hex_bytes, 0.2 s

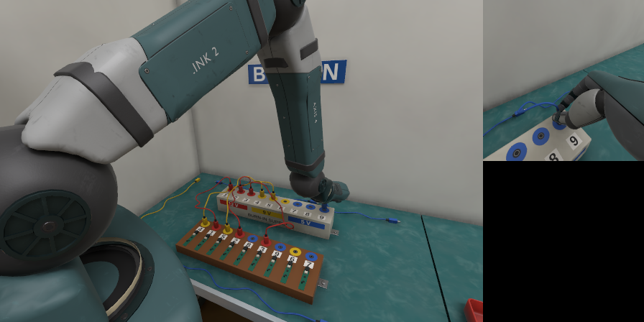R 232 407 619, -6 78 62, 100 0 9, 0, tips 15 39 124, 16 56 125, 7 44 67. Base. Camera 508, -2 39 92, 100 6 0

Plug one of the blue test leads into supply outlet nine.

7E08188067F0803814FFF8008008008008008008018017DE800800800
